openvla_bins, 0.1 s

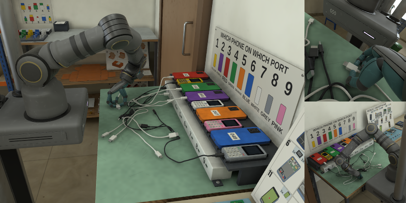R -144 26 1031, 9 99 11, -96 12 -26, 5, tips 15 26 90, 15 51 91, 5 37 60. Base. Camera 502, 1 -89 -46

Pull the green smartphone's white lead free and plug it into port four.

128 128 128 128 128 128 0 128 128 128 128 128 128 128 128 127 128 128 128
